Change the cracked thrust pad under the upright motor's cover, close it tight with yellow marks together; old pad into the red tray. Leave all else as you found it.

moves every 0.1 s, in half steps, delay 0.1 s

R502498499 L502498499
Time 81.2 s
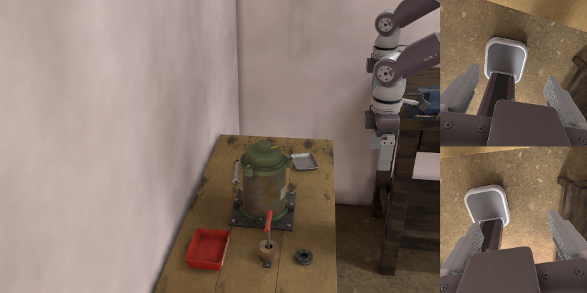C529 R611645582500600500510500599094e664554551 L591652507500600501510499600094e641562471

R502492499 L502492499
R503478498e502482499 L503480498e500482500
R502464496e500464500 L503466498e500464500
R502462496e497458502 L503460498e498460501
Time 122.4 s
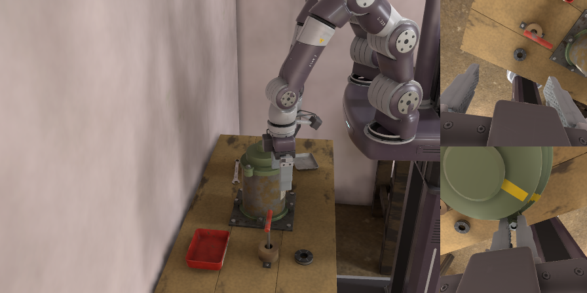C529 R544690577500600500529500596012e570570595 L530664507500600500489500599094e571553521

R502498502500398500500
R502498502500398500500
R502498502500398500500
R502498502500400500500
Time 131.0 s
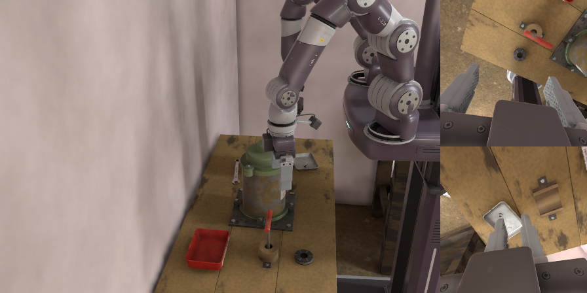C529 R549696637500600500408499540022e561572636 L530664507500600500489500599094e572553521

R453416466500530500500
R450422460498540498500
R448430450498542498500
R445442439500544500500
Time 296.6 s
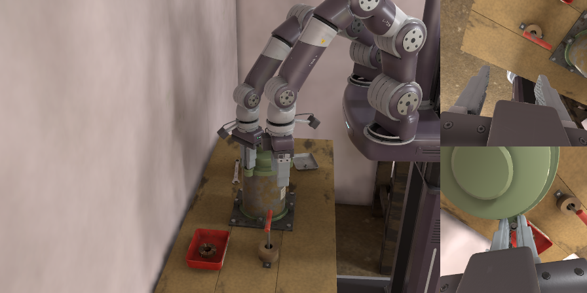C529 R511690566500600500567500426012e556586592 L529664507500600500489500599066e574555522

hold
R504498502500476500510
R504498502500450500506
R502498500500422500500
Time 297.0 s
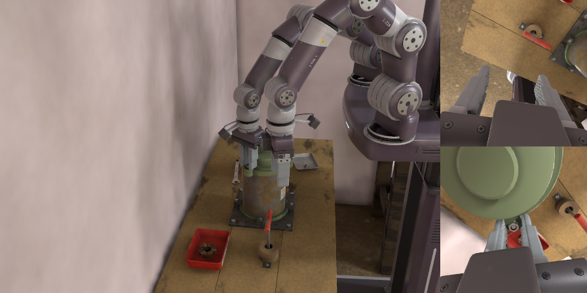C529 R511690566500600500575500434022e556586592 L529664507500600500489500599066e574555522

R500498502500400500500
R500498502500392500500
R502498502500390498500
R502498502500390498500
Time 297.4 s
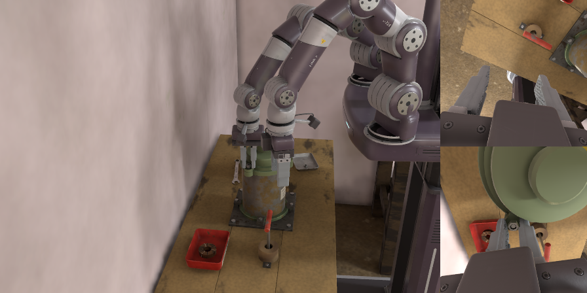C529 R511690566500600501600500503018e556586592 L529664507500600500489500599066e574555522

R502498504498390500500
R502498504498392500500
R502498502500390500500
R502498500500390500500
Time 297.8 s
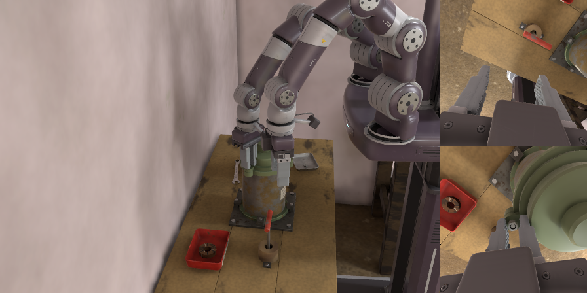C529 R511690566500600500565500576018e556586592 L529664507500600500489500599066e574555522

R502498500500390498500
R502498502500392498500
R502498504500392500500
R502498504500392500500
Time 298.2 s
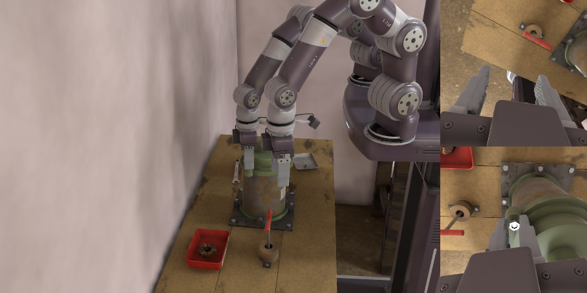C529 R511690566500600500486500599018e556586592 L529664507500600500489500599066e574555522

R502498502500390500500
R502498500500390500500
R502498500500390500500
R502498502500390500500
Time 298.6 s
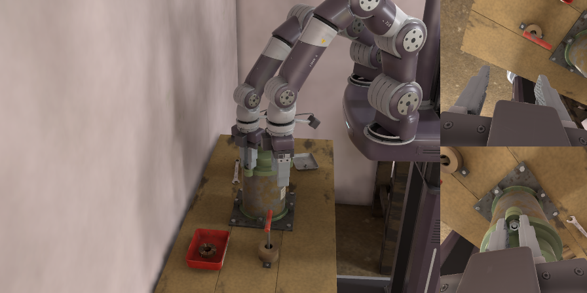C529 R511690566500600500417500556018e556586592 L529664507500600500489500599066e574555522

R502498504500390500500
R502498502500392500500
R502498502500390498500
R502500502500390498500
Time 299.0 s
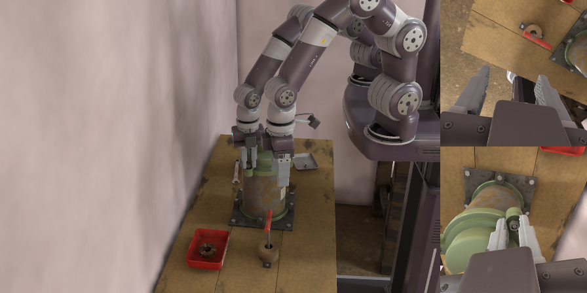C529 R511690566500600500403500476018e556586592 L529664507500600500489500599066e574555522

R502500502498390500500
R502498502498392500500
R502498502500398500500
R502498502500436500500
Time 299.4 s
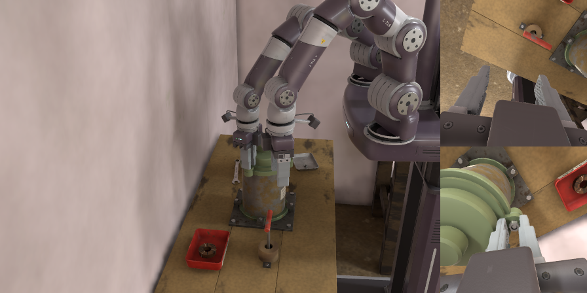C529 R511690566500600500452500412018e556586592 L529664507500600500489500599066e574555522

hold
hold
hold
R502498502500524502482
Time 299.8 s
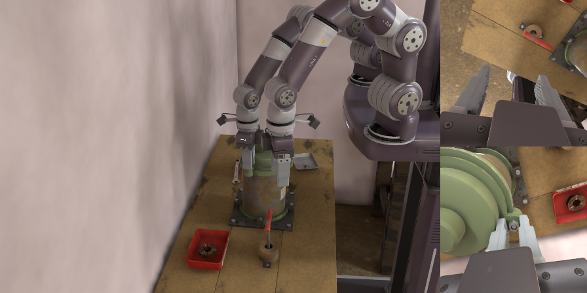C529 R511690566500600500469500405018e556586592 L529664507500600500489500599066e574555522

R502498502500550502500
R502498502500576500500
R502498502500598500500
R502498502500608500500
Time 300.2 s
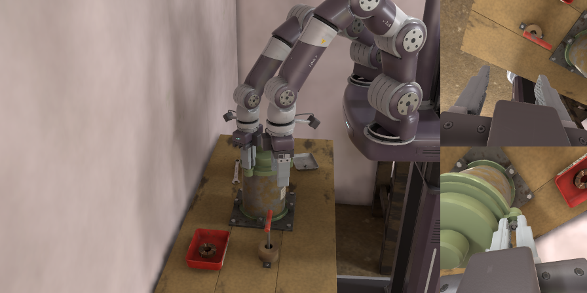C529 R511690566500600500431500428013e556586592 L529664507500600500489500599066e574555522

R502498502500610500500
R502498502500612500500
R502498502500608502500
R504498504500608502500
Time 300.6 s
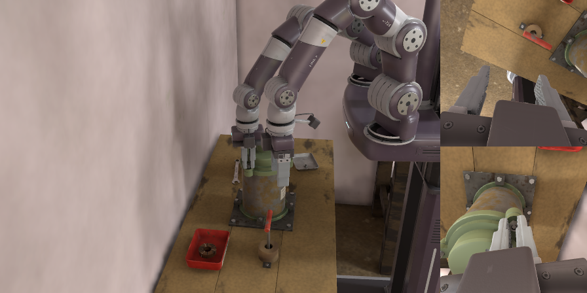C529 R511690566500600500400500504013e556587592 L529664507500600500489500599066e574555522

R504498504500608500500
R504498502500610500500
R504498502500610500500
R504498502500610500500
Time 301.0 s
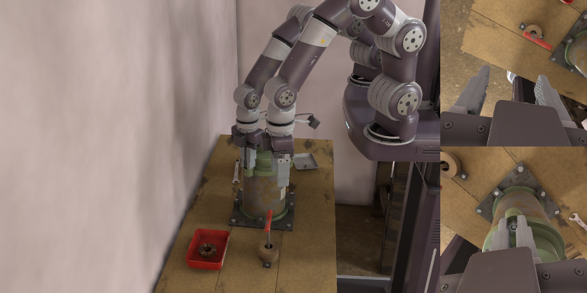C529 R511690566499600500436499576012e556586592 L529664507500600500489500599066e574555522

R504498502500608500500
R504498502500610500500
R504498502500610500500
R504498502498608500500
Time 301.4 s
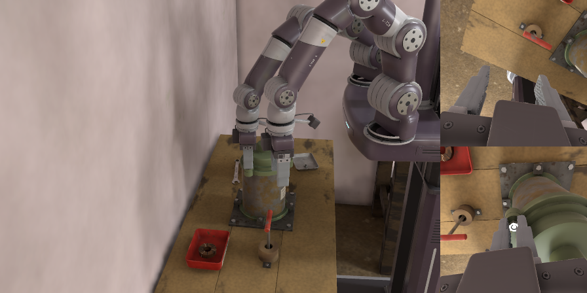C529 R511690566500600501514500599012e556587592 L529664507500600500489500599066e574555522

R504498502498608500500
R504498502500608500500
R504498502500610500500
R504498502500610500500
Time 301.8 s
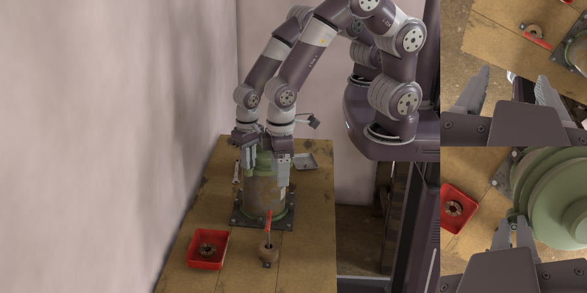C529 R511691566500600500583500556012e556587592 L529664507500600500489500599066e574555522

R504498500500610500500e496496496 Le498502500
R504498500500610500500
R504498500500608502500
R504498500500610502500
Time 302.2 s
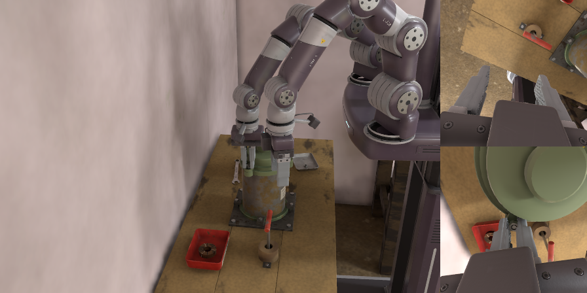C529 R511691566500600500597500476012e556586592 L529664507500600500489500599066e574555522

R502498500500602500500
R502498500500562500500
R502498502500520500500
hold
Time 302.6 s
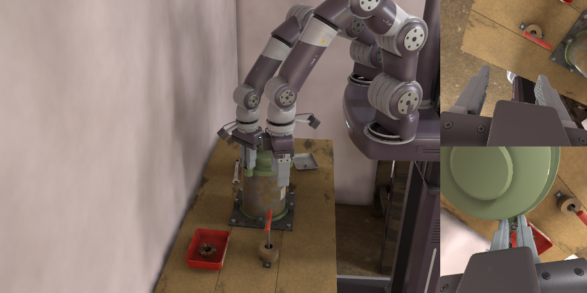C529 R511691566500600500567500426012e556586592 L529664507500600500489500599066e574555522

hold
R502498500500476500510
R502498500498450500506
R502498502498422500500
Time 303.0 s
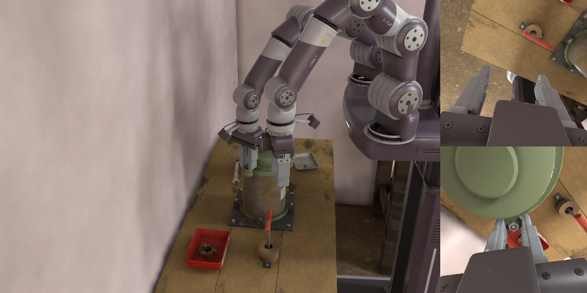C529 R511691566500600500576500435020e556586592 L529664507500600500489500599066e574555522

R502498504500400500500
R502498502500392500500
R502498500500390500500
R502498502500390500500
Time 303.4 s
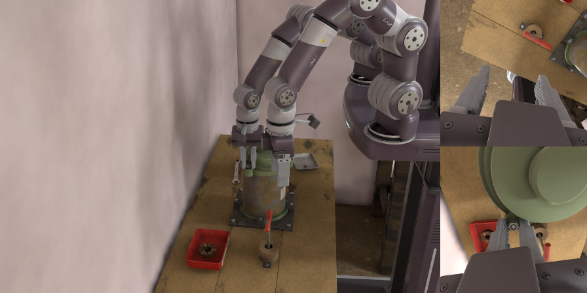C529 R511691566500600500600500503018e556586592 L529664507500600500489500599066e574555522

R502498502498390500500
R502498502498392500500
R502498502500392500500
R502498502500390500500
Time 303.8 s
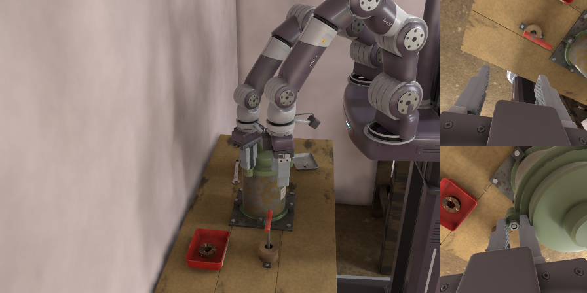C529 R511691566499600500565501576018e556586592 L529664507500600500489500599066e574555522

R502498502500390500500
R502498502500390500500
R504498502500392498500
R502498504500392500500
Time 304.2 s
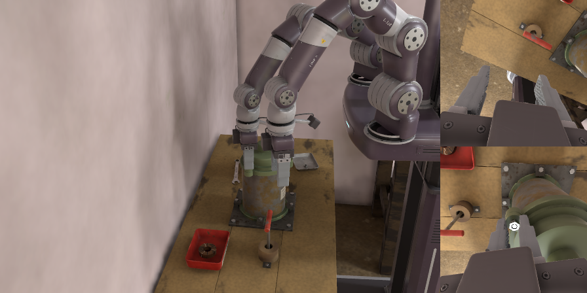C529 R511690566500600500486500599018e556586592 L529664507500600500489500599066e574555522

R502498502500390500500
R502498502500390500500
R502500502500392500500
R502498502500390500500
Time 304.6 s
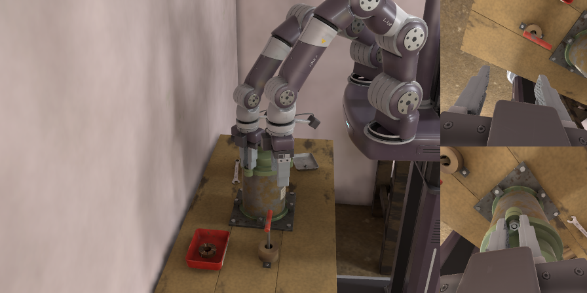C529 R511690566500600500417500556018e556586592 L529664507500600500489500599066e574555522

R502498502500390500500
R502498502500390500500
R502498502500392500500
R502498502500390500500
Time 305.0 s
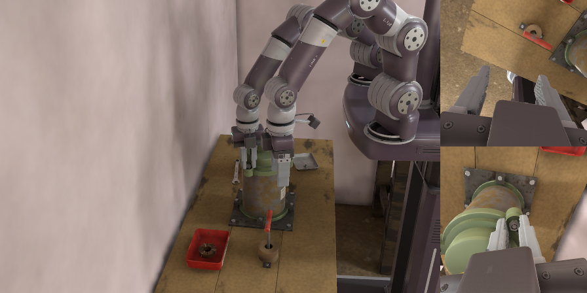C529 R511691566500600500403500476018e556586592 L529664507500600500489500599066e574555522

R502498502498390500500
R502498502498390500500
R502498502500398500500
R502498502500438500500
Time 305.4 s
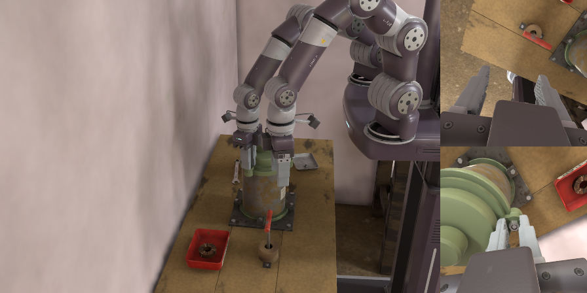C529 R511690566500600500452500412018e556586592 L529664507500600500489500599066e574555522

R502498502500478500500
hold
hold
R502498502500524502482
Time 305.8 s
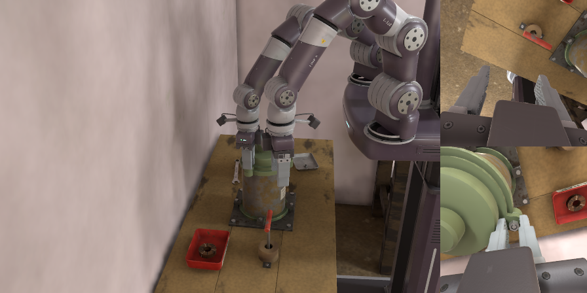C529 R511690566500600500470500405018e556586592 L529664507500600500489500599066e574555522

R502498502500552502500
R502498502500574500500
R502498502500592500500
R502498502500600500500
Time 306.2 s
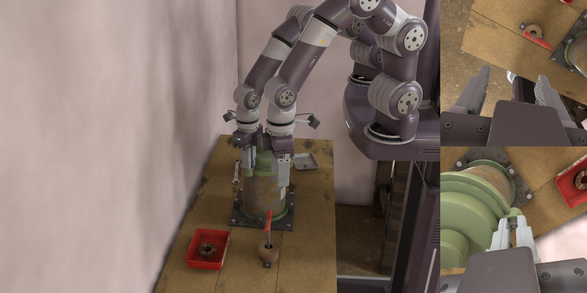C529 R511690566500600500432500427013e556586592 L529664507500600500489500599066e574555522

R502498502500600500500
R502498502500600502500
R502498502500600502500
R504498502500600500500
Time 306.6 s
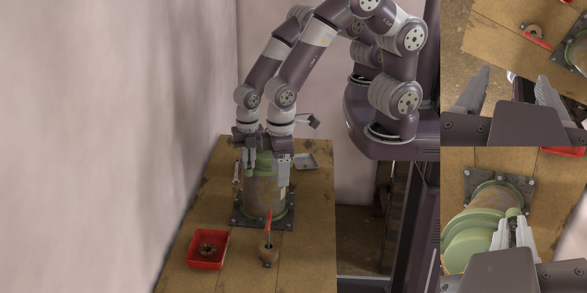C529 R511691566499600500400500495012e556586592 L529664507500600500489500599066e574555522

R504498502500602500500
R504498502500602500500
R504498502500602500500
R504498502500602500500
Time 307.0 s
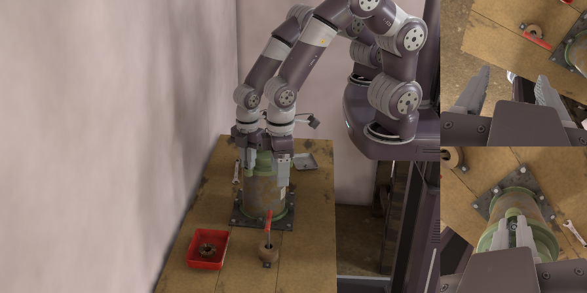C529 R511691566500600500425500566012e556586592 L529664507500600500489500599066e574555522

R504498502500600500500
R504498502500600500500
R504498502500602500500
R504498502500600500500
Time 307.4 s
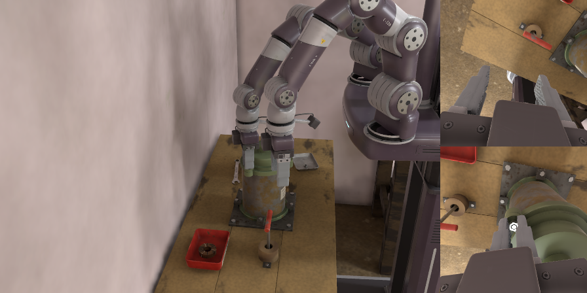C529 R511691566500600500493500600012e556586592 L529664507500600500489500599066e574555522

R504498502500600500500
R504498502500602500500
R504498502500600502500
R504498502500600502500
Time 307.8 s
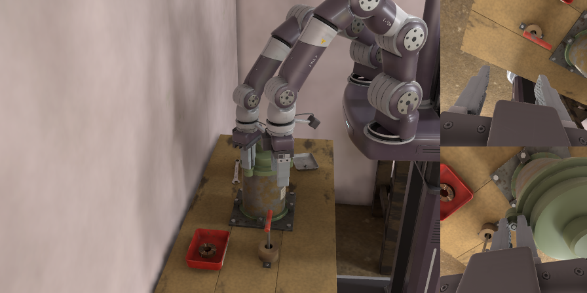C529 R511691566500600500565500576012e556586592 L529664507500600500489500599066e574555522

R504498502498602500500
R504498502498600500500
R504498502500600500500
R504498500500600500500
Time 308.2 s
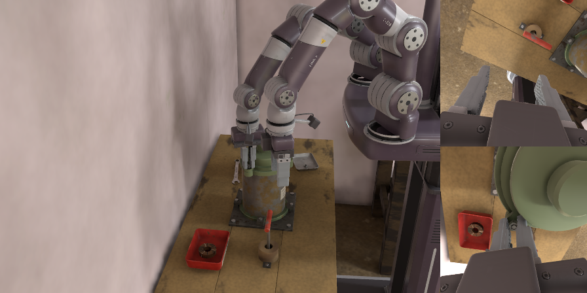C529 R511691566500600500600500510012e556586592 L529664507500600500489500599066e574555522

R504498500500602500500
R504498500500602500500
R504498500500594500500
R504498500500558500500
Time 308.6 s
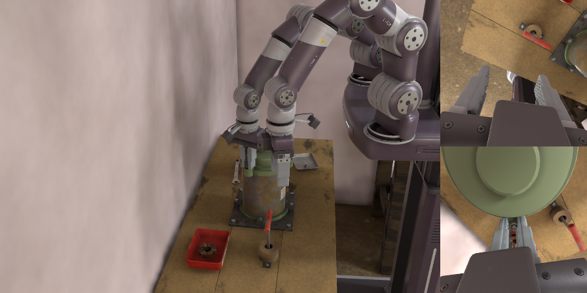C529 R511691566500600500578500438012e556586592 L529664507500600500489500599066e574555522

R504498502500520500500
hold
hold
R502498500500476500510
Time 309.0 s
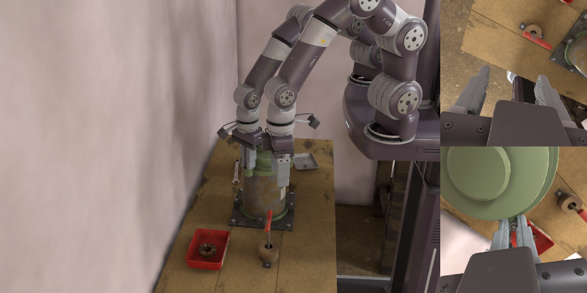C529 R511691566500600500566500425012e556586592 L529664507500600500489500599066e574555522

R502498500500448500506
R502498502500422500500
R502498502500402500500
R502498502498392500500
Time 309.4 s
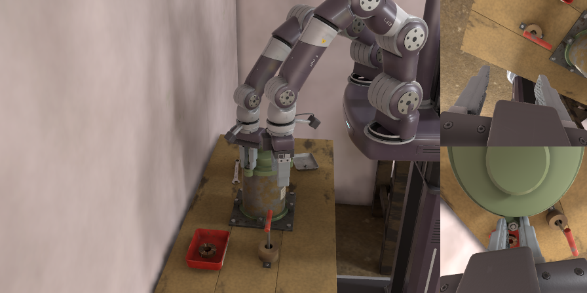C529 R511691566500600500593501462018e556586592 L529664507500600500489500599066e574555522

R502498502498390500500
R502498502500390500500
R502498502500390500500
R502498502500392500500
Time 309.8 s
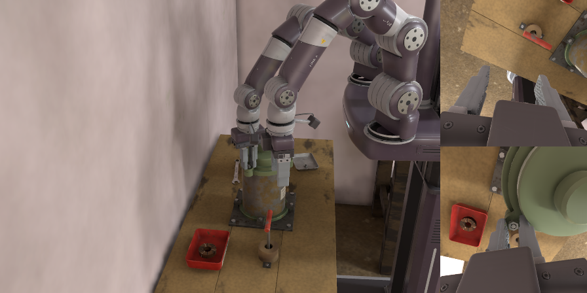C529 R511691566499600500590501544018e556586592 L529664507500600500489500599066e574555522

R502498502500392500500
R502498502500390500500
R502498502500392500500
R502498502500390500500
